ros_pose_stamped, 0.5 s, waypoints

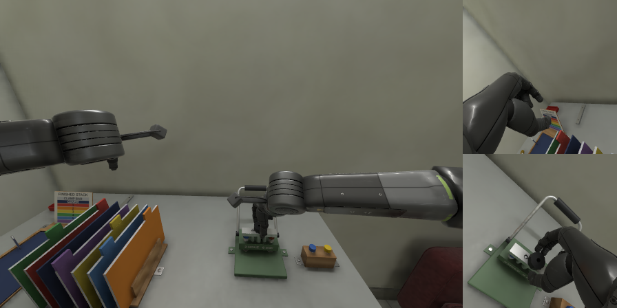R 550 -77 111, 0 0 -100, 100 8 0, 39, tips 16 21 124, 24 75 125, 7 75 125, -10 40 61, -22 41 54. L 561 334 330, 42 38 -82, -61 -54 -57, 18, tips 15 -24 125, 15 -69 126, 6 -44 74, -10 -40 66, -22 -39 60. Base. Camera 186 2 489, 93 2 -36, 2 -100 0
right_pose: {position: {x: 0.5504, y: -0.0767, z: 0.1112}, orientation: {x: -0.679, y: -0.734, z: 0.000, w: 0.001}}
right_gripper: {position: 0.0391}
right_thumb: {thumb_x: 0.0157, thumb_y: 0.0209, thumb_z: 0.1239}
right_index: {index_x: 0.0236, index_y: 0.0746, index_z: 0.1249}
right_middle: {middle_x: 0.0066, middle_y: 0.0754, middle_z: 0.1248}
right_ring: {ring_x: -0.0101, ring_y: 0.0404, ring_z: 0.0607}
right_little: {little_x: -0.0219, little_y: 0.0408, little_z: 0.0543}
left_pose: {position: {x: 0.5607, y: 0.3338, z: 0.3298}, orientation: {x: -0.870, y: 0.391, z: -0.121, w: 0.273}}
left_gripper: {position: 0.0175}
left_thumb: {thumb_x: 0.0150, thumb_y: -0.0238, thumb_z: 0.1245}
left_index: {index_x: 0.0154, index_y: -0.0691, index_z: 0.1255}
left_middle: {middle_x: 0.0063, middle_y: -0.0436, middle_z: 0.0745}
left_ring: {ring_x: -0.0100, ring_y: -0.0401, ring_z: 0.0658}
left_little: {little_x: -0.0217, little_y: -0.0394, little_z: 0.0597}
base: {forward: 0.0000, left: 0.0000, turn_left: 0.000}

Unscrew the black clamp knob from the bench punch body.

right_pose: {position: {x: 0.5515, y: -0.0746, z: 0.1115}, orientation: {x: -0.962, y: -0.273, z: 0.003, w: 0.001}}
right_gripper: {position: 0.0377}
right_thumb: {thumb_x: 0.0154, thumb_y: 0.0205, thumb_z: 0.1239}
right_index: {index_x: 0.0236, index_y: 0.0733, index_z: 0.1250}
right_middle: {middle_x: 0.0066, middle_y: 0.0730, middle_z: 0.1251}
right_ring: {ring_x: -0.0100, ring_y: 0.0402, ring_z: 0.0660}
right_little: {little_x: -0.0206, little_y: 0.0386, little_z: 0.0587}
left_pose: {position: {x: 0.5604, y: 0.3351, z: 0.3299}, orientation: {x: -0.871, y: 0.391, z: -0.122, w: 0.273}}
left_thumb: {thumb_x: 0.0152, thumb_y: -0.0239, thumb_z: 0.1245}
left_index: {index_x: 0.0147, index_y: -0.0698, index_z: 0.1260}
left_middle: {middle_x: 0.0062, middle_y: -0.0436, middle_z: 0.0745}
left_ring: {ring_x: -0.0101, ring_y: -0.0402, ring_z: 0.0659}
left_little: {little_x: -0.0215, little_y: -0.0395, little_z: 0.0597}
base: {forward: 0.0001, left: 0.0001, turn_left: 0.000}
